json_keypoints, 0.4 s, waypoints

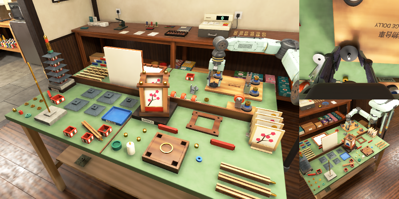R 604 -267 49, 0 0 -100, -100 8 0, 49. Base. Camera 615 829 642, 30 -77 -56, -94 -33 -5
{"arm": {"points": [604.2, -267.8, 168.9, 638.6, -269.9, 48.9, 569.6, -264.6, 49.0]}, "base": [0.0, 0.0, 0.000]}

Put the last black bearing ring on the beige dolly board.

{"arm": {"points": [604.2, -267.9, 159.3, 635.9, -269.9, 39.3, 572.7, -264.9, 39.3]}, "base": [0.1, -0.1, 0.000]}
